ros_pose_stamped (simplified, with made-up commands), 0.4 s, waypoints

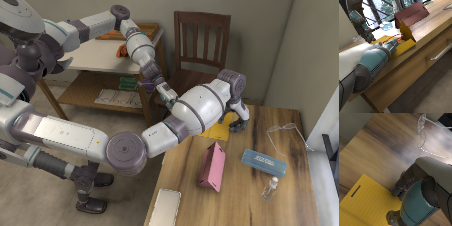R 899 2 782, -44 8 -90, 88 -16 -44, 34, tips 21 32 153, 29 87 155, 5 88 156. L 635 132 710, 10 -31 -95, -80 54 -26, 34, tips 73 -128 91, 37 -178 119, 5 -188 127. Base. Camera 766 -667 1548, -12 69 -71, 99 8 -10
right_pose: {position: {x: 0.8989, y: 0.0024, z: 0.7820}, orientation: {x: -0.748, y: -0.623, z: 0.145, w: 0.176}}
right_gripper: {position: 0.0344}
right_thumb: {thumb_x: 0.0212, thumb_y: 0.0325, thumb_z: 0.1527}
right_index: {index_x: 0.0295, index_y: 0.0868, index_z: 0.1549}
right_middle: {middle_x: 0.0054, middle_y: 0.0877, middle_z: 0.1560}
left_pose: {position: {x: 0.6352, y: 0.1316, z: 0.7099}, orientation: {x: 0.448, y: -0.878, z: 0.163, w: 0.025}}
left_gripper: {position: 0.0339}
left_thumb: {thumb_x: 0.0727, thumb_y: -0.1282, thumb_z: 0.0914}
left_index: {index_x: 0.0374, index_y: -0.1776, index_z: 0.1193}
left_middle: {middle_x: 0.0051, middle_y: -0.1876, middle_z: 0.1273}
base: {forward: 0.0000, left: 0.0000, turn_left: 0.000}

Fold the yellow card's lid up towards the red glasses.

right_pose: {position: {x: 0.8739, y: 0.0082, z: 0.7985}, orientation: {x: -0.745, y: -0.627, z: 0.144, w: 0.175}}
right_gripper: {position: 0.0385}
right_thumb: {thumb_x: 0.0210, thumb_y: 0.0254, thumb_z: 0.1538}
right_index: {index_x: 0.0299, index_y: 0.0876, index_z: 0.1545}
right_middle: {middle_x: 0.0060, middle_y: 0.0855, middle_z: 0.1525}
left_pose: {position: {x: 0.6342, y: 0.1314, z: 0.7003}, orientation: {x: 0.456, y: -0.878, z: 0.136, w: 0.046}}
left_gripper: {position: 0.0201}
left_thumb: {thumb_x: 0.0723, thumb_y: -0.1285, thumb_z: 0.0913}
left_index: {index_x: 0.0373, index_y: -0.1767, index_z: 0.1194}
left_middle: {middle_x: 0.0013, middle_y: -0.1789, middle_z: 0.1373}
